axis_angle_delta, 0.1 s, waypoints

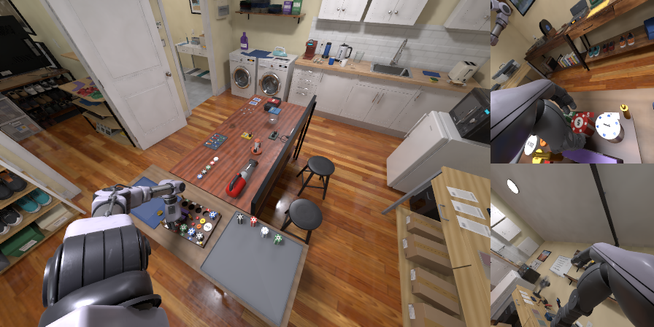R 317 -251 429, 88 0 -47, 47 0 88, 96, tips 15 -12 123, 26 105 124, 5 106 125, -16 106 122, -40 102 103. L 49 587 93, 0 0 -100, 34 94 0, 47, tips 15 -16 124, 23 -78 125, 5 -78 125, -11 -40 62, -27 -39 55. Base. Head 59 48. Camera 200 68 998, 34 57 -75, 86 -51 0

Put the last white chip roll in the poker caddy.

right position: 0.0 0.0 0.0; rotation: 0.27 0.65 -0.71 0.5; thumb: 0.0 0.0 0.0; index: 0.0 0.0 0.0; ring: 0.0 0.0 0.0
left position: 0.7 -0.5 2.1; rotation: -0.89 -0.21 -0.39 0.5; gripper: 4.8; thumb: 0.0 0.1 0.0; index: 0.1 0.0 0.0; middle: 0.0 0.0 0.0; ring: 0.0 0.0 0.3; little: 0.0 0.1 0.3
base: 0.0 0.0 0.0
head: -0.2 0.0
